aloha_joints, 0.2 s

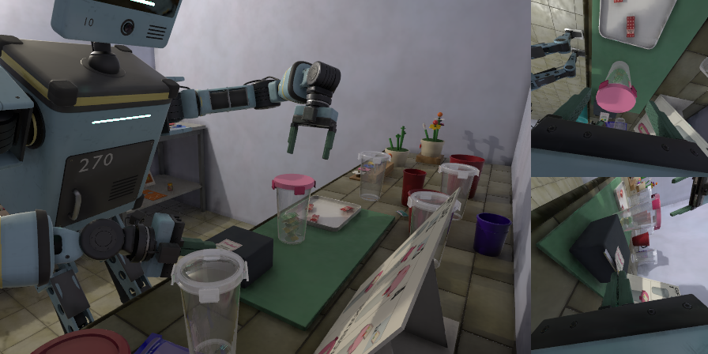R joints 83 56 -83 121 -145 12 -61, 487 -78 101, 47 82 -32, 15 28 95, 1. L joints 125 53 -85 87 112 -91 -57, 545 282 243, -2 -34 -94, 100 -7 0, 96. Torso joints 405. Base. Camera 898 -572 450, -47 83 -29, 87 50 2
[2.186, 0.923, -1.480, 1.516, 1.948, -1.593, -1.001, 0.88, 1.449, 0.985, -1.442, 2.120, -2.522, 0.204, -1.069, 0.01, 0.405, 0.000, 0.000, 0.000]

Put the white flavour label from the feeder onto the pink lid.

[2.186, 0.923, -1.480, 1.515, 1.948, -1.593, -1.003, 0.88, 1.519, 0.972, -1.440, 2.154, -2.469, 0.273, -1.056, 0.00, 0.405, 0.000, 0.000, 0.000]
